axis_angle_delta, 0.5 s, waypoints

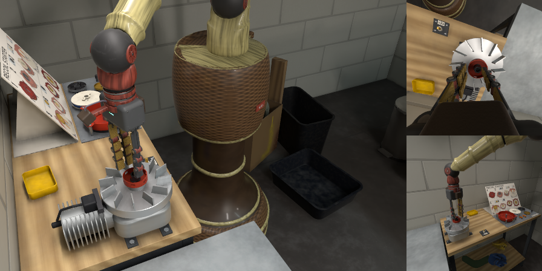R 277 -705 160, 0 1 -100, 100 -10 0, 41. Base. Camera 831 -1110 718, -52 62 -58, 77 64 0

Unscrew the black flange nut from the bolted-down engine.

position: 0.6 0.7 0.2; rotation: 0.01 0.01 -1.00 61.0
